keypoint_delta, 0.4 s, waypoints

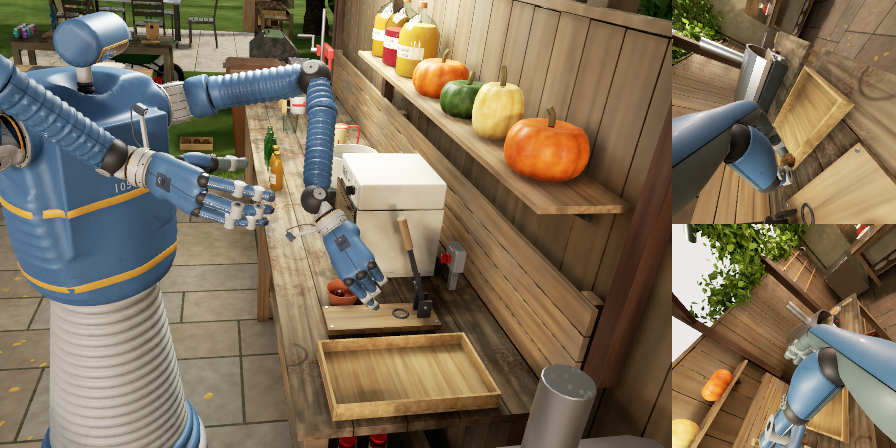R -154 499 1215, 89 15 43, 42 10 -90, 154, tips 26 -17 196, 37 167 199, 7 168 200, -22 168 194. L 161 884 1361, 56 82 12, -26 3 97, 9, tips 25 -50 198, 30 -98 200, 11 -72 102, -19 -68 91. Camera 1018, 3 44 90, 100 -7 0

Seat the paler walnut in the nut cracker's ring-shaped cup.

R500500500501500500501499500 L548522576506495499502497517t504473491i504527491m500500500r500501500
